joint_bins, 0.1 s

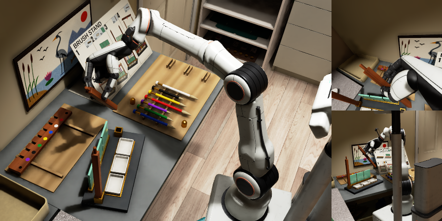R joints 30 15 82 22 91 -48, 634 -73 1180, -12 70 -70, 99 1 -16, 14, tips 21 48 176, 33 82 178, 9 83 178, -15 60 79, -31 60 72. Torso joints 461. Base. Camera 221 838 2159, 13 -67 -73, -96 -26 7

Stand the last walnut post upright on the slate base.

135 132 127 132 141 123 0 128 128 128 128 128 128 128 128 128 128 128 128 128 128 128 128 128 128 128
